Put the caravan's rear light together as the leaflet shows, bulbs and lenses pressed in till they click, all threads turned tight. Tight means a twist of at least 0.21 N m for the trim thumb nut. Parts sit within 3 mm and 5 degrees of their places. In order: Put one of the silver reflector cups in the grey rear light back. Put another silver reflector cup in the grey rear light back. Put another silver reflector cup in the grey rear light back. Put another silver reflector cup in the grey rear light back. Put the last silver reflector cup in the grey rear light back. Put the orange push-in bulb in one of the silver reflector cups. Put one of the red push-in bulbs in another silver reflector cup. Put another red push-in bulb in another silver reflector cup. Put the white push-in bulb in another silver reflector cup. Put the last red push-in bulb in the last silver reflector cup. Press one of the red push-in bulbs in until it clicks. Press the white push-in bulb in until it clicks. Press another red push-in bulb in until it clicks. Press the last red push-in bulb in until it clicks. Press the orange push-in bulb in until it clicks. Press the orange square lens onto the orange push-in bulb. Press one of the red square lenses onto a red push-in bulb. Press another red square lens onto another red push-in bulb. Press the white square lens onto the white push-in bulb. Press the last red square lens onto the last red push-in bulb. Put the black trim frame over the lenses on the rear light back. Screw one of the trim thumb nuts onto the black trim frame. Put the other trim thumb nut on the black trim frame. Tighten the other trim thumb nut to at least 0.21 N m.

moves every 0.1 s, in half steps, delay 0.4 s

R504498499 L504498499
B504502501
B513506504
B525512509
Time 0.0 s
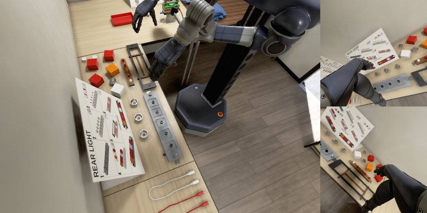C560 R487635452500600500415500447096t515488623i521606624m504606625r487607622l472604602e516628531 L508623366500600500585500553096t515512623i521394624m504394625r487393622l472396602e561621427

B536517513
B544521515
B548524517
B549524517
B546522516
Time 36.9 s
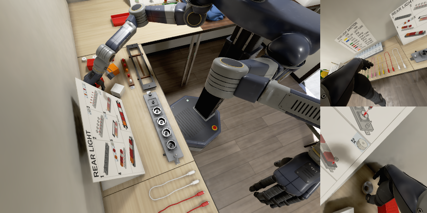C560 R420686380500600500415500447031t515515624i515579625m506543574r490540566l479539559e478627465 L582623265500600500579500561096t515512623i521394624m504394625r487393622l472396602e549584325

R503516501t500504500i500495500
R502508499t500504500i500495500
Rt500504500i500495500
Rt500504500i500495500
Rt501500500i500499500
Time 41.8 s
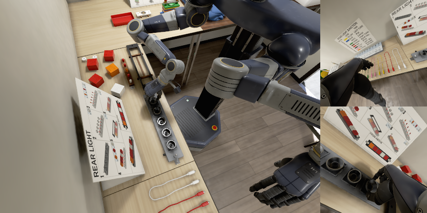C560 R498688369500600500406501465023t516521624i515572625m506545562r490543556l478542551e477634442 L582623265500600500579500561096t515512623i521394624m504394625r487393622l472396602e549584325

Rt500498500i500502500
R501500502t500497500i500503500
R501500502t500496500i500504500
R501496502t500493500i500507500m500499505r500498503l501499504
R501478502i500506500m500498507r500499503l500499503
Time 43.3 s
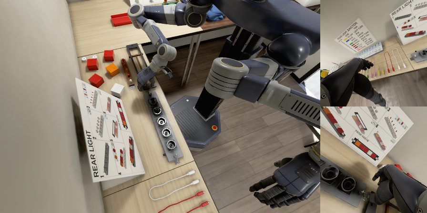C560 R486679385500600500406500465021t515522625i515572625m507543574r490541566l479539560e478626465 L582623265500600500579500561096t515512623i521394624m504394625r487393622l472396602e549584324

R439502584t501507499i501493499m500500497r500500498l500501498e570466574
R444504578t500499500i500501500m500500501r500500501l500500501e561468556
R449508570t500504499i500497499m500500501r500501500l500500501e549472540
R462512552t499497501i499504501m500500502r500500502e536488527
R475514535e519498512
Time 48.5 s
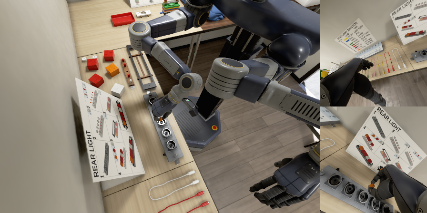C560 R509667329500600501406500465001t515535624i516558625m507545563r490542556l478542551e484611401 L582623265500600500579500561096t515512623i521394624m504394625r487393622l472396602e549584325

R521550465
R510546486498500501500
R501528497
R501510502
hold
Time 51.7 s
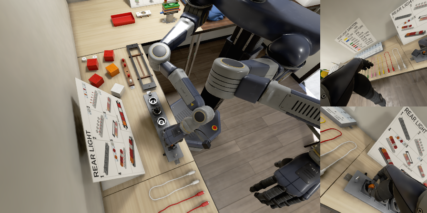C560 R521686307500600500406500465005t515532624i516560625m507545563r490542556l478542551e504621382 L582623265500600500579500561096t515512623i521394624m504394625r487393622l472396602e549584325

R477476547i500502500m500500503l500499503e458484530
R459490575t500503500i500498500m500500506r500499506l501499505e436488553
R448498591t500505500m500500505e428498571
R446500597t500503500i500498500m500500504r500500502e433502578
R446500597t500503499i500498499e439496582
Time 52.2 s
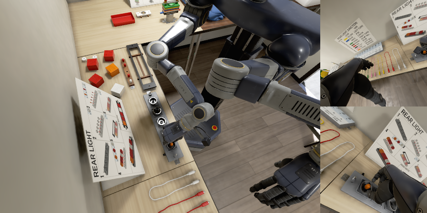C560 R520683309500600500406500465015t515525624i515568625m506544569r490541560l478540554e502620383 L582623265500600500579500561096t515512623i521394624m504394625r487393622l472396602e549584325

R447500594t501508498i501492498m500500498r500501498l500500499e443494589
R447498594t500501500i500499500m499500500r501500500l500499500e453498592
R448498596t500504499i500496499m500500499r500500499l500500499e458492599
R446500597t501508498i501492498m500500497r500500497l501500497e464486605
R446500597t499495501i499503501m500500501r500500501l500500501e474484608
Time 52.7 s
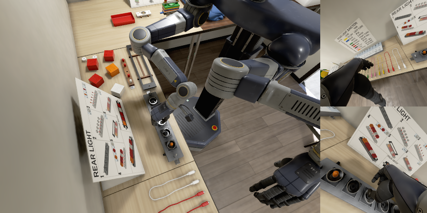C560 R505682335500600500406500465009t515530624i516565625m506544574r490540566l479539559e484618402 L582623265500600500579500561096t515512623i521394624m504394625r487393622l472396602e549583325

R447498594r500500502e482484613
R447498594t499492502l500500502e492484618
R447498594e502476621
R447500594e514474619
R448500596e525472621
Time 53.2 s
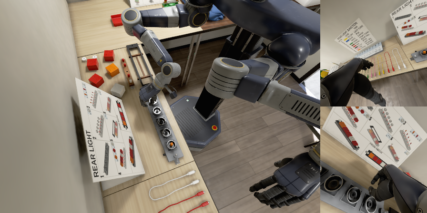C560 R490682361500600500406500465003t516534623i516561624m506543572r490540565l479539558e473615431 L582623265500600500579500561096t515512623i521394624m504394625r487393622l472396602e549583325

R448498596e537468618
R447498594e548468612
R448500591e554464600
R451500586e556468584
R456500578e554470572
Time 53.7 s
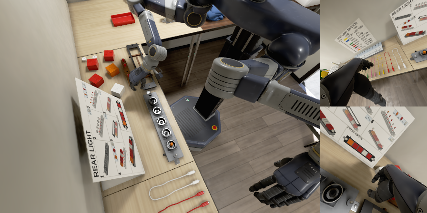C560 R477682384500600500406500465011t515528624i515565625m506544574r490540566l479539559e475609464 L582623265500600500579500561096t515512623i521394624m504394625r487393622l472396602e549584325

R466502564e544476550
R475502548e531482531
R486500526
hold
hold
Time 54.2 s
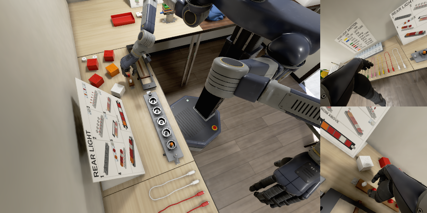C560 R462682410500600500406500465011t515528624i515565625m506544574r490540566l479539559e490600491 L582623265500600500579500561096t515512623i521394624m504394625r487393622l472396602e549584325

R502498499
hold
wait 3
R504500499
hold
R504498499
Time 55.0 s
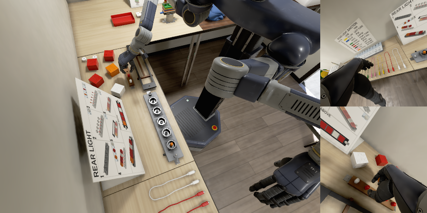C560 R459682415500600500406500465011t515528624i515565625m506544574r490540566l479539559e495597495 L582623265500600500579500561096t515512623i521394624m504394625r487393622l472396602e549583325

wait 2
R502510499
R502522499
R503526501
R503524501t500505500i500497500
R501516502t500506500i500496500
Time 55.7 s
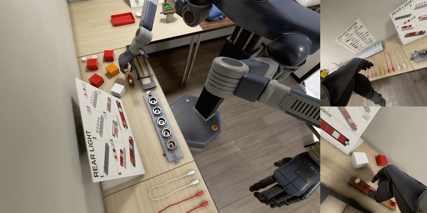C560 R460682414500600500406500465011t515528624i515565625m506544574r490540566l479539559e494597495 L582623265500600500579500561096t515512623i521394624m504394625r487393622l472396602e549583325

R500506500t500506500i500496500
R502500499t500505500i500496500
Rt500505500i500496500
Rt500503499i500497499
R503496501t501508497i501492497m500500498r500500498l500500499
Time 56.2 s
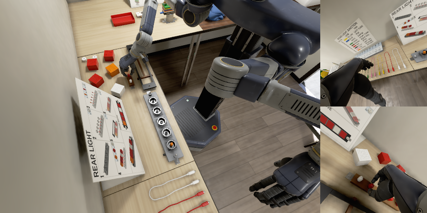C560 R460688414500600500406500465006t515532625i515563625m506543574r490540566l479539559e494604495 L582623265500600500579500561096t515512623i521394624m504394625r487393622l472396602e549583325

R503478501t501513495i502487495m500500497r500500497l501500497e499474498
R503456497t501514495m500500497
R514438480i502487495m500500497r500500497l501501497
R526430461m500500497r500500497
R539440439i502487496m500500497r500500497l500500498e465468451
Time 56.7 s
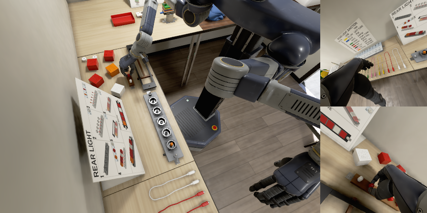C560 R460688414500600500406500465001t515535624i516560625m506544573r490540565l479539559e494604495 L582623265500600500579500561096t515512623i521394624m504394625r487393622l472396602e549583325

R550458422t502514495m500500497r500500497l500500498e448484428
R556474413e439504410
R555486412m500500497r500501497l500501498e439514397
R557494411e444518388
R557498411t501513496m500500497l500501498e455520378
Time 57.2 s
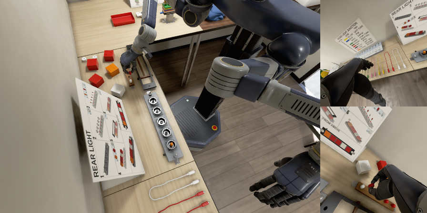C560 R466672404500600500406500465001t515536624i516560625m506544568r490540560l479540555e490593489 L582623265500600500579500561096t515512623i521394624m504394625r487393622l472396602e549584325

R557498411r499501499e467520376
R557498411e480518375
R557500411m500501499r499501499l500501499e493518372
R557500411e504518377
R557498411e513518384
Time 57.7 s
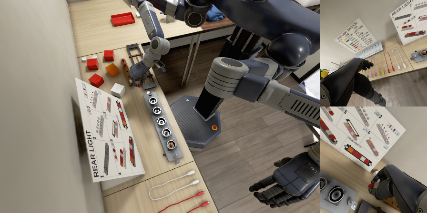C560 R479670382500600500406500465001t515537624i516560625m506544565r491541557l479541552e475596461 L582623265500600500579500561096t515512623i521394624m504394625r487393622l472396602e549584325

R557500413e523516389
R557502413e532514395
R556502413e540516400
R554506416e542518412
R551514419e547518419
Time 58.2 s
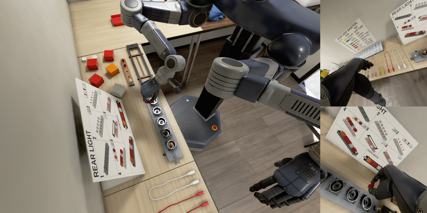C560 R496670354500600500406500465001t515536624i516560625m506545563r490542556l478542551e474601427 L582623265500600500579500561096t515512623i521394624m504394625r487393622l472396602e549583325

R546526428e547522430
R537534439
R524540461
R513538483
R505524496
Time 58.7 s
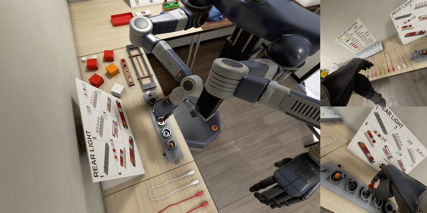C560 R510672330500600501406500465001t515536624i516560625m506545563r490542556l478542551e485605400 L582623265500600500579500561096t515512623i521394624m504394625r487393622l472396602e549584325

R503508501
hold
hold
hold
hold
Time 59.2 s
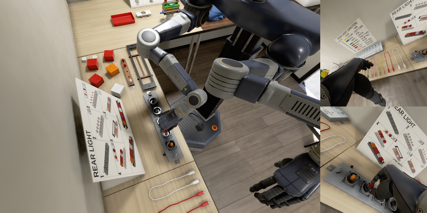C560 R515681323500600500406500465001t515536624i516560625m506545563r490542556l478542551e492612391 L582623265500600500579500561096t515512623i521394624m504394625r487393622l472396602e549584325

hold
R498498505
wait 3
R501508504
R501516504
R501516504
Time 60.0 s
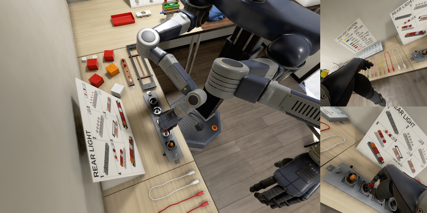C560 R515681323500600500406500465001t515536624i516560625m506545563r490542556l478542551e492612391 L582623265500600500579500561096t515512623i521394624m504394625r487393622l472396602e549584325

R501512502e503500497
R501508502
hold
hold
hold
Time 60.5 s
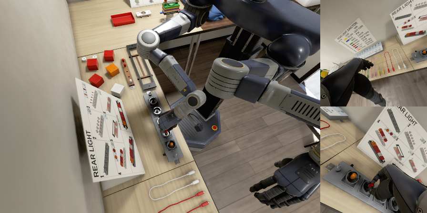C560 R515684323500600500406500465001t515536624i516560625m506545563r490542556l478542551e492613391 L582623265500600500579500561096t515512623i521394624m504394625r487393622l472396602e549584325

R500496504
R501488504
R501488502
R501492504
Rt502512496i503486495r500501500
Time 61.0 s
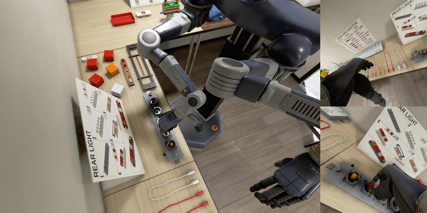C560 R515684323500600500406500465001t515536624i516560625m506545563r490542556l478542551e492613391 L583623265500600500579500561096t515512623i521394624m504394625r487393622l472396602e549584325

hold
hold
R499508503
R500518504
R501514504
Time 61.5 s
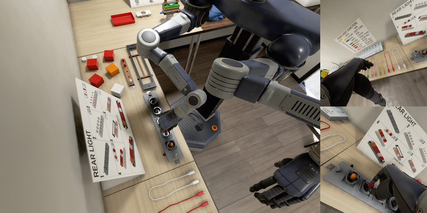C560 R515682323500600500406500465001t515536624i516560625m506545563r490542556l478542551e492612391 L582623265500600500579500561096t515512623i521394624m504394625r487393622l472396602e549584325

hold
hold
hold
hold
R499502503t501510497i500489496
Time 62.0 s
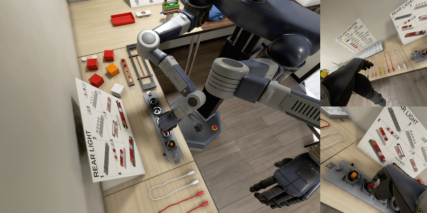C560 R515685323500600500406500465001t516536624i517560625m506545563r490543556l478542551e492613391 L582623265500600500579500561096t515512623i521394624m504394625r487393622l472396602e549584325

Rt500503499i500496499
R501502504t500499500i501501500
R501502504t500498500i501502500
Rt500497500i500503500
Rt500496500i500504500
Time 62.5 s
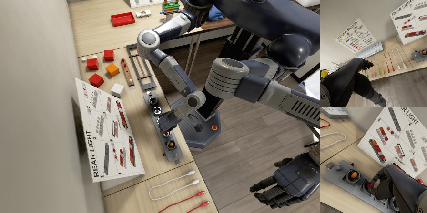C560 R515685323500600500406500465001t516536624i516560625m506545563r490543556l478542551e492614391 L582623265500600500579500561096t515512623i521394624m504394625r487393622l472396602e549584325

R499496503t500492500i499507500m500499505r500498503l500498504
R498478505i499505500m500500506r500497504l500499503
R494462513m500500506r500498506l501498505
R479466542i499501500m500500506l501499503e471476532
R462478571t500502500i499497500m500499506r500500506l501499505e453478558
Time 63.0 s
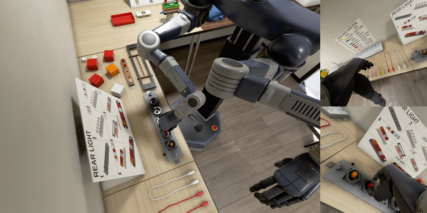C560 R515686323500600500406500465008t515531624i517564625m506545563r490543556l478542551e492614391 L582623265500600500579500561096t515512623i521394624m504394625r487393622l472396602e549584325

R451488588t500506499i500496499m500499503r500500503e447482575
R447494594t500502500i500497500m500500502r500500503e448486585
R447496594t500504499i500496499m499500500r500500501e455486591
R450498591t499499500i499500500e462482593
R450498591e468482599
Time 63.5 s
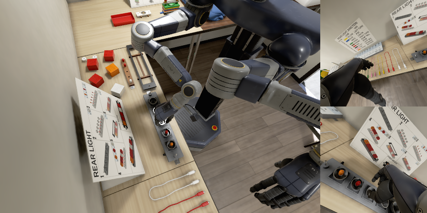C560 R509679334500600500406500465013t516527624i515567625m506544574r490540565l479539558e486609398 L583623265500600500579500561096t515512623i521394624m504394625r487393622l472396602e549583325

R449500593e477484605
R449500593e485482610
R448498591e493476615
R448498591e504474620
R448498591e517472615
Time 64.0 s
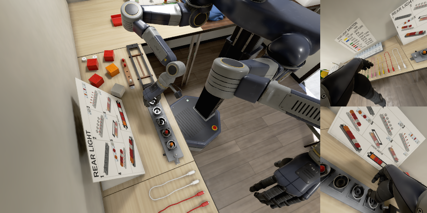C560 R496678357500600500406500465010t515529624i515565625m506543574r490540566l479539559e474605424 L582623265500600500579500561096t515512623i521394624m504394625r487393622l472396602e549584325

R449500593e528470617
R451500593e540472613
R450498591e550468612
R448498591e559470602
R448500591i501500500e568490603
